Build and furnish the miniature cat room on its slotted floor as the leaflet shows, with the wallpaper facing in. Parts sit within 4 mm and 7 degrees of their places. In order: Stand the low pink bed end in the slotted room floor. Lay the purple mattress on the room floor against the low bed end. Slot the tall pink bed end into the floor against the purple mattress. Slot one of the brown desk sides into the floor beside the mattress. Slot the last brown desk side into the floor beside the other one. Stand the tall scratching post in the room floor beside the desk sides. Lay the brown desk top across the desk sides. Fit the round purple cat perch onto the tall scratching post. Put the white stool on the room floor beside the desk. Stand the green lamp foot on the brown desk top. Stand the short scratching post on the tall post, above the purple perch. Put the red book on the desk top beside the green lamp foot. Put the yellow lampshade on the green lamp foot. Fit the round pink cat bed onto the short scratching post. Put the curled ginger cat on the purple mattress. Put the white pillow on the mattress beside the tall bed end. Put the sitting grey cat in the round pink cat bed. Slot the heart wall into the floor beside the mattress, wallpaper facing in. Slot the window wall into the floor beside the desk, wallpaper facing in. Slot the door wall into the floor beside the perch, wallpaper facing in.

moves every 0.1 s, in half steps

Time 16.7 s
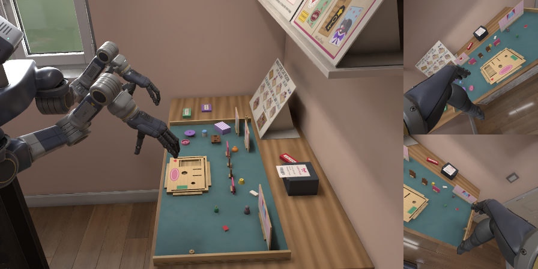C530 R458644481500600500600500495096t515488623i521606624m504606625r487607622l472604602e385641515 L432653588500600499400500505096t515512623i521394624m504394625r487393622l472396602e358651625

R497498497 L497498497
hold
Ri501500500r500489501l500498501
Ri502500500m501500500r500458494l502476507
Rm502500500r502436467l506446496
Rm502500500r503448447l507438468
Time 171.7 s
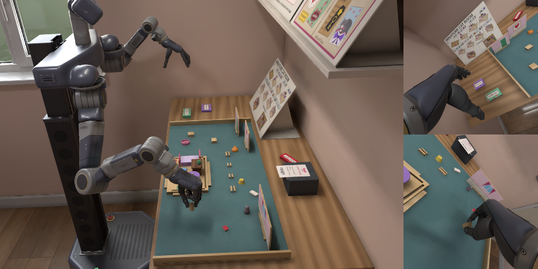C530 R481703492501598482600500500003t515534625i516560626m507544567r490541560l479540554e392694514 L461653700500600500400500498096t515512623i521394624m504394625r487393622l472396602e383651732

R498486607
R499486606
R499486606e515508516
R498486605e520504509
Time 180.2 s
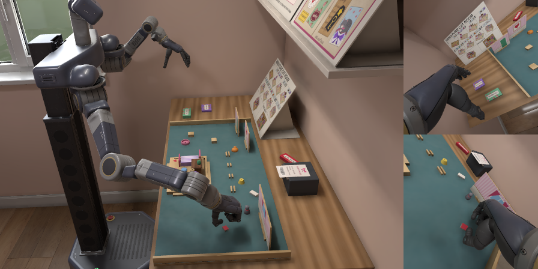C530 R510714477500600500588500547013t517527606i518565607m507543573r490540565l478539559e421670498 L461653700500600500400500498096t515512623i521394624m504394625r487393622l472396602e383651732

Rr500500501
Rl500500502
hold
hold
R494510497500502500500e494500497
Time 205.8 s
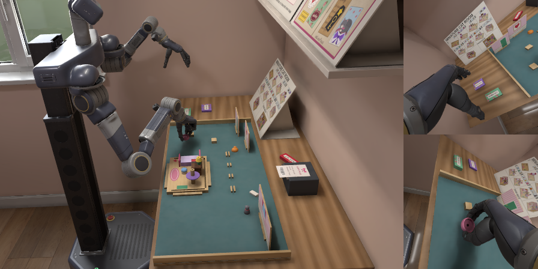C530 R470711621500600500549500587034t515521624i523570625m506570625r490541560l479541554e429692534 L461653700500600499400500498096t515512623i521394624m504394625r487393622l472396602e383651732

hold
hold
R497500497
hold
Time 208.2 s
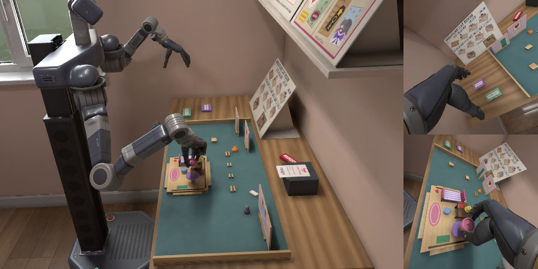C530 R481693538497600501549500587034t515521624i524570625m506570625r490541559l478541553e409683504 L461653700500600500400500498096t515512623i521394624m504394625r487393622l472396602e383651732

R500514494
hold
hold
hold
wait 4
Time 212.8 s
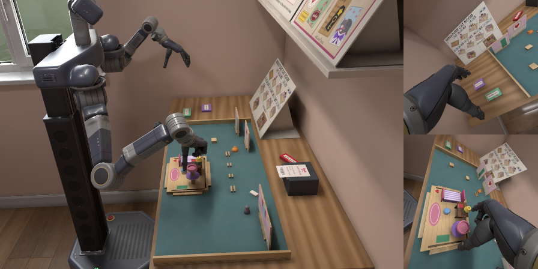C530 R481692538496600501548501588068t515491624i517603625m505544582r490540566l479539559e410682504 L461653700500600500400500498096t515512623i521394624m504394625r487393622l472396602e383651732

Ri498505498
Rm501499496
hold
hold
hold
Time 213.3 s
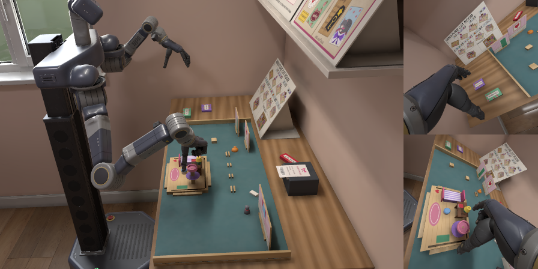C530 R481692538496600501548501588071t515488623i515605623m506543575r490540566l479539559e410682504 L461653700500600500400500498096t515512623i521394624m504394625r487393622l472396602e383651732

hold
R499498499500502500500t500503501i500498501
R501492504500506500500t500513501i499484501
R507486513500512500500t500516500i499481496
R519492529499524499500i500485494e511498503
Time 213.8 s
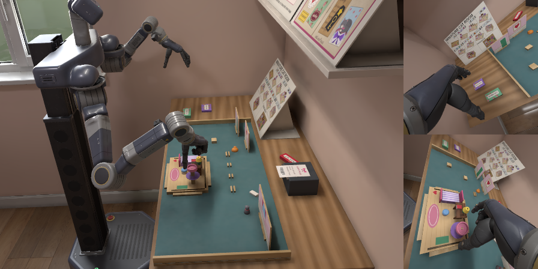C530 R482690540496600502552501585053t515499625i515591624m506543575r490540566l479539559e411682504 L461653700500600500400500498096t515512623i521394624m504394625r487393622l472396602e383651732

R530504543497536500500t500508494i501487483
R537516553497544500500t501510488i502489487
R540522559499548499500t501511484i501491490
R541524560499552499500t501511488i500497498
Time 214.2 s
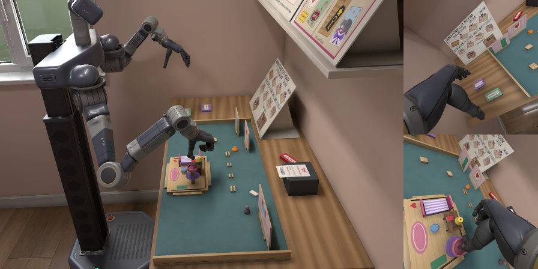C530 R490693550496600501576502565032t516513613i516576608m506543575r490540566l479539559e415684508 L461653700500600500400500498096t515512623i521394624m504394625r487393622l472396602e383651732

R541526560499552499500t499502498i500498499
R544526560497552497500t499500502i500496499m500500498r500501498l500500499
R544524560497552497500t500502498i500499500m500501500r500501500l501500500
R541524560497552497500t501502496l500500501
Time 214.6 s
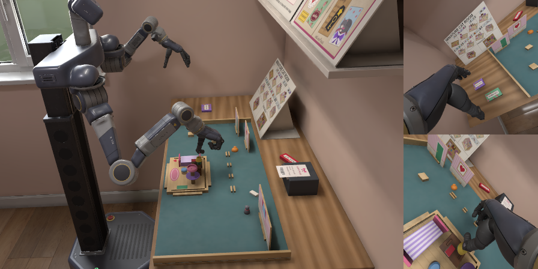C530 R500699564497600501595503531026t515516610i517572607m506543574r490541565l479539559e422687516 L461653700500600500400500498096t515512623i521394624m504394625r487393622l472396602e383651732

R541526560499552499500m500500501r500500501l500500501e551496542
R542526559499552499500t500501499e557490545
R542526559497552497500t500502500e561486555
R542526559499552499500
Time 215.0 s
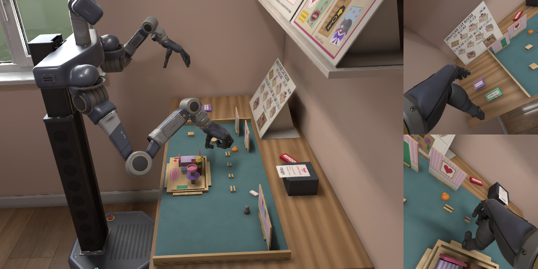C530 R509705577498600500600502493025t516519606i516573608m506543575r490541566l479539560e434685526 L461653700500600500400500498096t515512623i521394624m504394625r487393622l472396602e383651732

R542524559499552499500
R542524559499552499500
R542524559500552497500
R540522556500550497500
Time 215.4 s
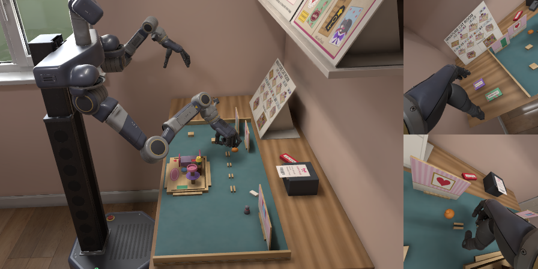C530 R519710590498600500589502455024t516520606i516573608m506543575r490541566l479539560e447680543 L461653700500600500400500498096t515512623i521394624m504394625r487393622l472396602e383651732

R536520552500546497500
R527516540500536497500
R518510527499524499500
R510504513499514499500
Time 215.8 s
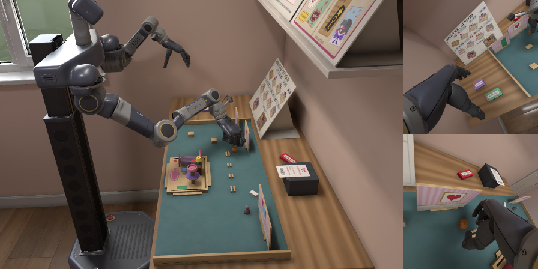C530 R526714600499600500574501432024t516520606i516573608m506543575r490541566l479539560e453673560 L461653700500600499400500498096t515512623i521394624m504394625r487393622l472396602e383651732

R504502504
R501500501501502499500
hold
hold
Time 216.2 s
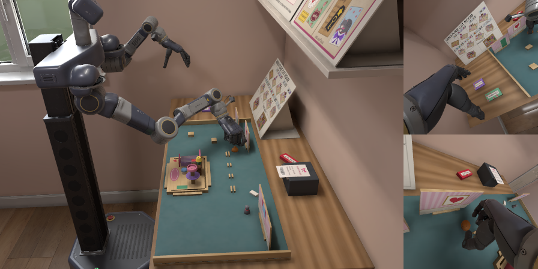C530 R527715601500600500571500430024t516520606i516573608m506543575r490541566l479539560e454672562 L461653700500600500400500498096t515512623i521394624m504394625r487393622l472396602e383651732

hold
hold
R497510491
R497520489
R496530490
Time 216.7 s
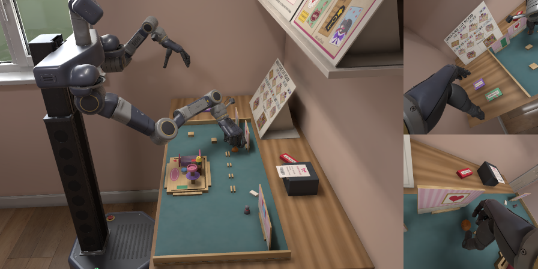C530 R527717600500600500571500430024t516520606i516573608m506543575r490541566l479539560e453673561 L461653700500600499400500498096t515512623i521394624m504394625r487393622l472396602e383651732

R497532494
R497528497
R499520499e501498501
R499510499
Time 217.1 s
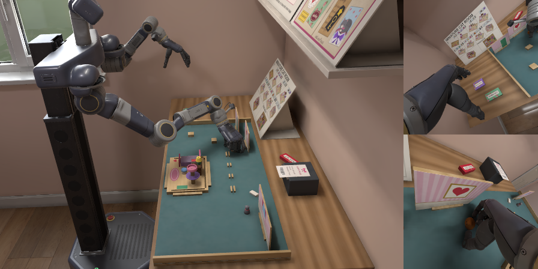C530 R526723599500600500572500430024t516520606i516573608m506543575r490541566l479539560e452674561 L461653700500600499400500498096t515512623i521394624m504394625r487393622l472396602e383651732

hold
hold
Rt501504500i501496501
hold
Ri500495500
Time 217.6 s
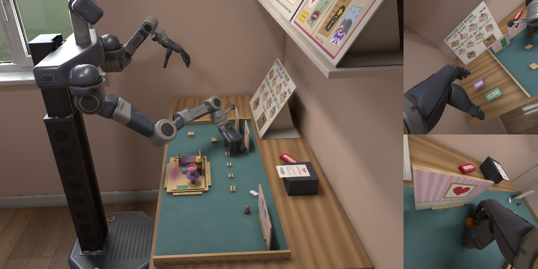C530 R527723599500600500571500430020t517523606i517571608m506543575r490541566l479539560e452674561 L461653700500600499400500498096t515512623i521394624m504394625r487393622l472396602e383651732

Rt500503500i500495500
Ri500495500
Rt500502500i500495500
Rt500499500i500499500
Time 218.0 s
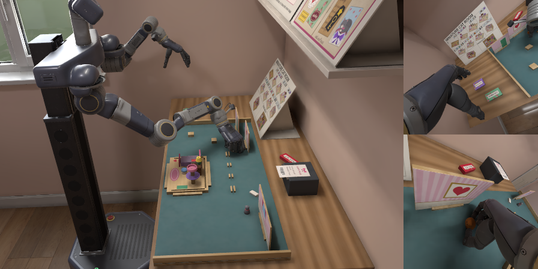C530 R527723599500600500571500430015t517525607i517566608m506543574r490541566l479539560e452674561 L461653700500600499400500498096t515512623i521394624m504394625r487393622l472396602e383651732

Rt500502499i500498499m500500497r500500497l501500498
R497496500l501500497
R497490500t501505499i501496499m500500497r500500497
R499480499m500500497r500500497l501500497
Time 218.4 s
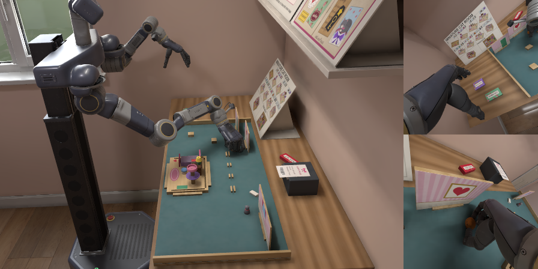C530 R526722599500600500572500430014t517526606i517566608m506543571r490540563l479539557e452674561 L461653700500600499400500498096t515512623i521394624m504394625r487393622l472396602e383651732

R499470496i501495499m500500497r500500497
R497468497m500500497r500500497l500500498
R499474499m500500497r500500497l500500498
R499484499
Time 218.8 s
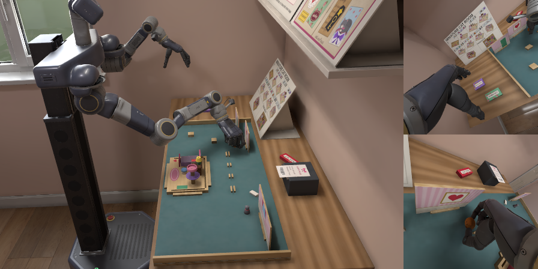C530 R526717599500600500572500430014t518526607i518566608m506543568r490540560l479539555e453673560 L461653700500600499400500498096t515512623i521394624m504394625r487393622l472396602e383651732

R499492499m500500497r500501498l500501498
hold
hold
Rt499503498m500501499r499501499l500501499
R496498498500496500500
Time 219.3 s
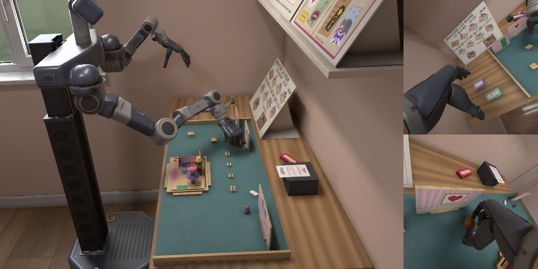C530 R526716599500600500572500430014t518526607i518566608m507544565r490541558l479540553e453672560 L461653700500600499400500498096t515512623i521394624m504394625r487393622l472396602e383651732

R492500497500490500500
R486502497500478500500
R480502500500462500500
R475500499500452500500
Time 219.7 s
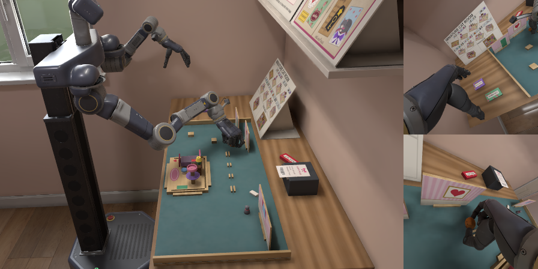C530 R524716599500600500582500443014t517526606i518566608m506544564r490542557l478541552e451676555 L461653700500600499400500498096t515512623i521394624m504394625r487393622l472396602e383651732

R472502499500448500500e476528446
R470504501501446499500e474524444
R470504501501446499500
R470502501500446500500
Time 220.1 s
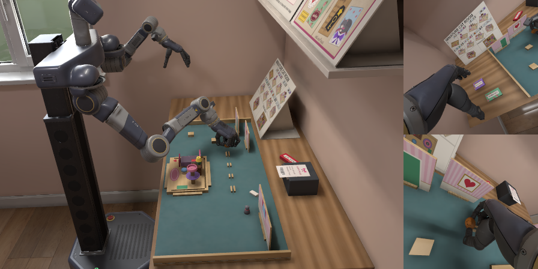C530 R518717600500600500598500480014t517526606i518566608m506544564r490542557l478541552e445682543 L461653700500600499400500498096t515512623i521394624m504394625r487393622l472396602e383651732

R472502499500446500500
R472502499501446501500
R472504499501446501500
R472504499500446500500e480502461
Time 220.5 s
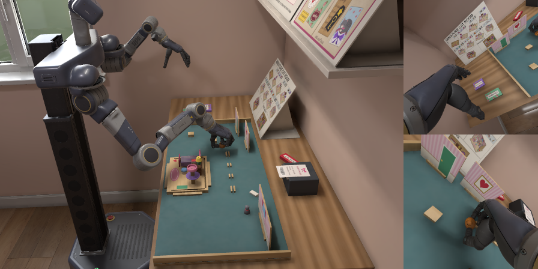C530 R512718600500600500598500521014t517526606i518566608m506544564r490542557l478541552e438685534 L461653700500600499400500498096t515512623i521394624m504394625r487393622l472396602e383651732

R472504499500446500500e484498463
R472502499500446500500e488496467
R470502501501446501500
R472502499501446501500
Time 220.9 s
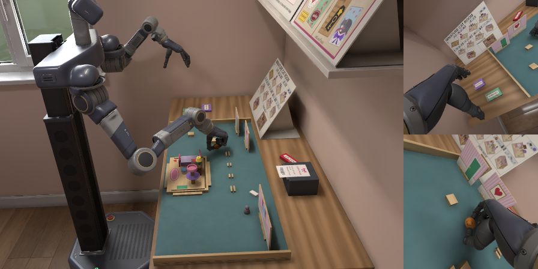C530 R506719601500600500581500558014t517526606i518566608m506544564r490542557l478541552e435685527 L461653700500600499400500498096t515512623i521394624m504394625r487393622l472396602e383651732

R472504499500446500500
R475502499500450500500
R480500500500458500500
R484506498500470500500t501502499i501495497r500501500
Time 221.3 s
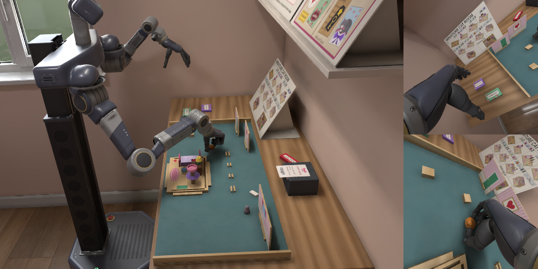C530 R501720601500600500555500583014t517526606i518566608m506544564r490542557l478541552e435683524 L461653700500600499400500498096t515512623i521394624m504394625r487393622l472396602e383651732

R490512498
R494516500501496501500e499500499
R499516499
R500510497
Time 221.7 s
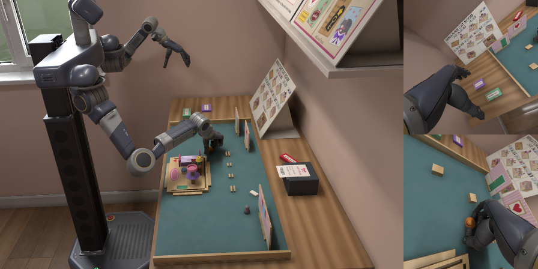C530 R500723601500600500549500587014t518526607i518566607m506544564r490543558l478541552e435683523 L461653700500600499400500498096t515512623i521394624m504394625r487393622l472396602e383651732

hold
hold
hold
Rt500501499i500497499
Rt500500499i500499500
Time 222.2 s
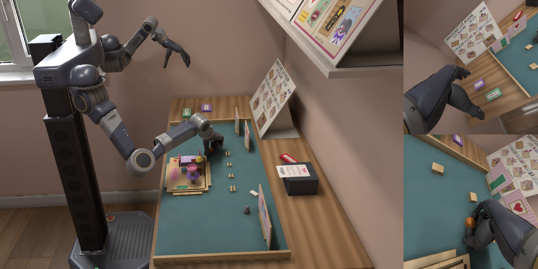C530 R500723601500600500550500587014t518526607i518566607m506544564r490543558l478541552e435683523 L461653700500600499400500498096t515512623i521394624m504394625r487393622l472396602e383651732

Rt500498500i500501500
Rt500497500i500503500
Rt500496501i500504500
Rt498493502i499507500m500500502r500500502l500500502
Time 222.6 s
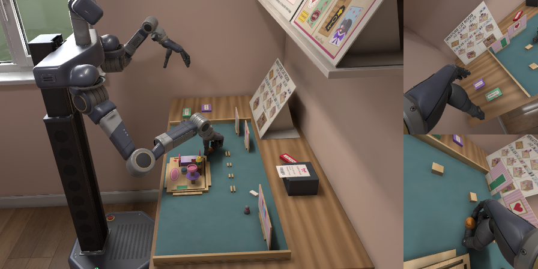C530 R500723601500600500550500587020t518522607i518570608m506544564r490543558l478541552e435683523 L461653700500600499400500498096t515512623i521394624m504394625r487393622l472396602e383651732

Rt498495500m500499506r500500503
Rm500499507r500498506l500499505
Rm500500506l500499503
Rm500500504r500500502l500500503
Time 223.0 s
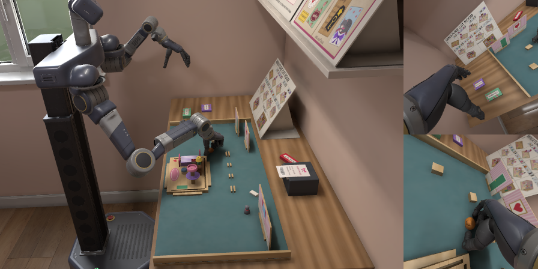C530 R500723601500600500550500587026t516518607i517574607m506544572r490541563l478540557e435683524 L461653700500600499400500498096t515512623i521394624m504394625r487393622l472396602e383651732

R499494499r500500502l500500502
R499482499m500500502r500500502
R499472499
R496466498500498497500l501500501
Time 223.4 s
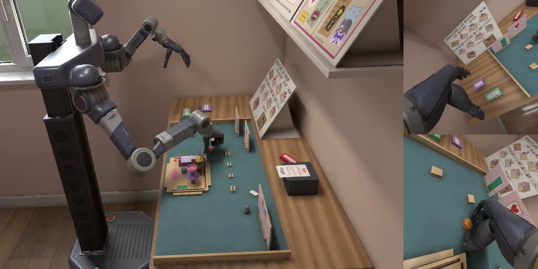C530 R500719601500600500549500587026t516518607i517575608m506544574r490541565l478540558e436682523 L461653700500600499400500498096t515512623i521394624m504394625r487393622l472396602e383651732

R497470500499492496500r500499501
R499482499497484491500
R496492498496476484500l500499501
R496492498493468479500
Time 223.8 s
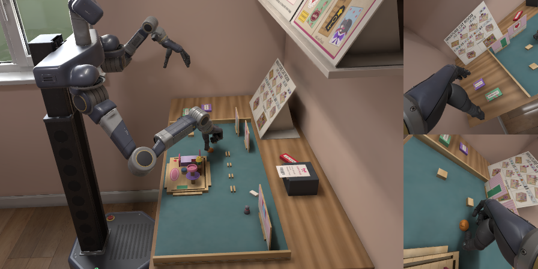C530 R500716601507600498539499592026t516518607i517575608m506544574r490540566l479540559e437681522 L461653700500600499400500498096t515512623i521394624m504394625r487393622l472396602e383651732

R496490498492468480500
R497492500493476484500
R499496499496484490500
R499498499497490494500
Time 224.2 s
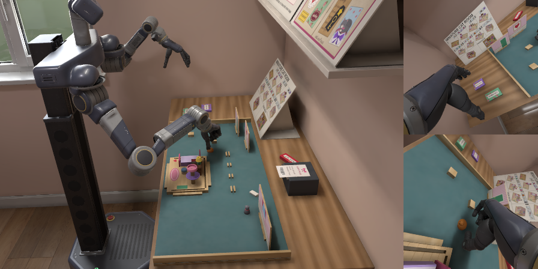C530 R501714601520598496520500598026t516518607i517575608m506544574r490540566l478539560e437680521 L461653700500600499400500498096t515512623i521394624m504394625r487393622l472396602e383651732

hold
hold
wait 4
R497510497500502500500e500498497
R496522498500504500500
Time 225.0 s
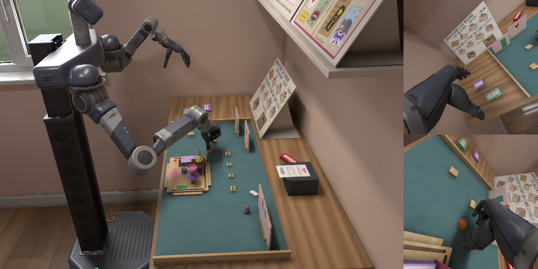C530 R500715601520598496520500598026t516518607i517575608m506544574r490540566l478539560e437679521 L461653700500600499400500498096t515512623i521394624m504394625r487393622l472396602e383651732

R499530499
R499532499
R499526499
R499520499
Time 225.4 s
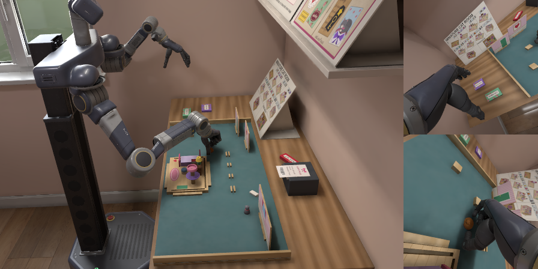C530 R500722601520598495521500598026t516518607i517575608m506544574r490540566l478539560e435682521 L461653700500600499400500498096t515512623i521394624m504394625r487393622l472396602e383651732

R499510499
hold
hold
Rt500505500i500495501
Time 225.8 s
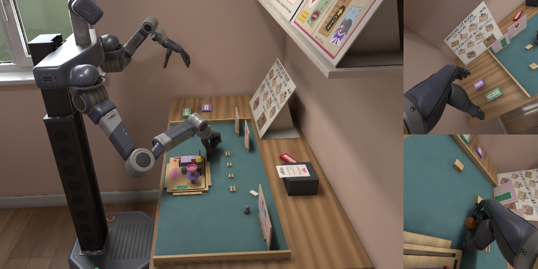C530 R500723601520598495521500598026t516518607i517574607m506544574r490540566l478539560e435682522 L461653700500600499400500498096t515512623i521394624m504394625r487393622l472396602e383651732

hold
hold
Ri501495500
Ri501495500
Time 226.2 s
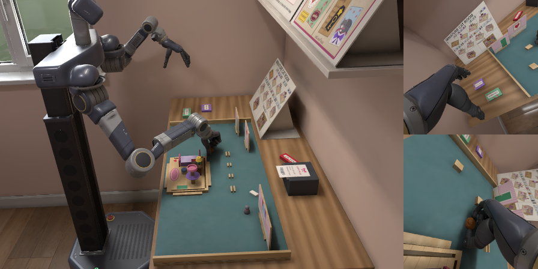C530 R500723601520598496521500598018t516523607i517568608m506544574r490540566l478539560e435682522 L461653700500600499400500498096t515512623i521394624m504394625r487393622l472396602e383651732

Rt500498500i501495500
Rt500496500i500495500
Rt500496500i500495501
hold
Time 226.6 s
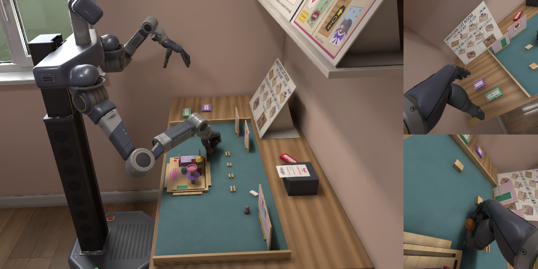C530 R500723601520598495521500598019t516520607i518563608m507544574r490540566l478539560e435682522 L461653700500600499400500498096t515512623i521394624m504394625r487393622l472396602e383651732

Ri501495501
Ri501495500
Ri500499500
Rt500503499i500499499m500500499r500500499l501500499
Rt500505499i500498499m500500497r500500497l501500497
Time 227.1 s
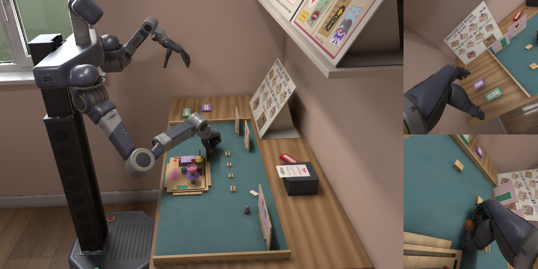C530 R500723601520598495521500598018t516519607i518560608m507544574r490540566l478539560e435682522 L461653700500600499400500498096t515512623i521394624m504394625r487393622l472396602e383651732

R499496499i500497499
R499490499t500504499m500500497r500500497l501500497
R499480499t500502499m500500497r500500497l501500497
R499470499t500500499m500500497
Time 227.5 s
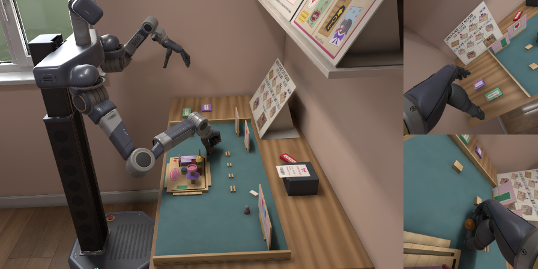C530 R500722601520598495521500598016t516522607i518561608m507544571r490540563l479539556e435682521 L461653700500600499400500498096t515512623i521394624m504394625r487393622l472396602e383651732

R499470499i501497498m500500497r500501498l500501499
R497474500i501496498
R497482500r500502499
R499492499
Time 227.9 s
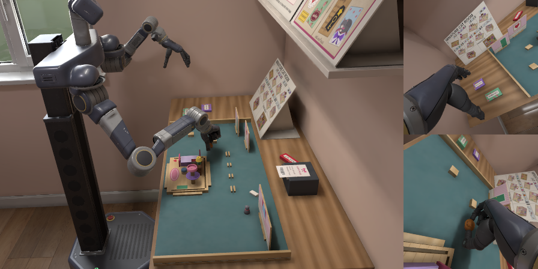C530 R500716601520598495521500598017t517521606i518561608m507544567r490541560l479540555e437680521 L461653700500600499400500498096t515512623i521394624m504394625r487393622l472396602e383651732

hold
hold
R497486497
R494472494
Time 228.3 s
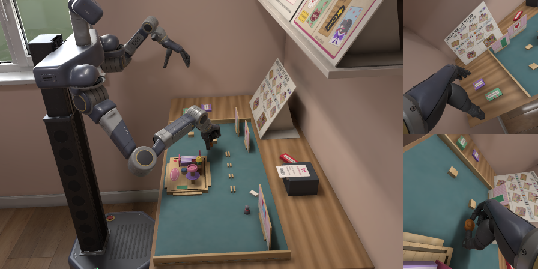C530 R500714601520598495521500598017t517521606i518561608m507544567r490541560l479540555e437680521 L461653700500600499400500498096t515512623i521394624m504394625r487393622l472396602e383651732

R485456484
R471448470500502500500e489488471
R453454451500504500500e468496458
R441470438500504500500e446510455
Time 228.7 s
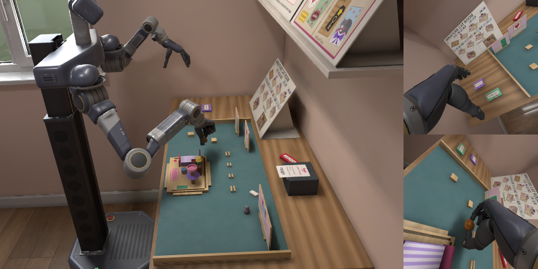C530 R493704593521598495523500597017t517521606i518561608m507544567r490542560l479540555e434678515 L461653700500600499400500498096t515512623i521394624m504394625r487393622l472396602e383651732

R434488431500504500500e427522459
R432502432t500502500e416526467
R436514436499502501500l500500499e413526475
R446524444499504501500t500503499m500500499r500500499e414526485
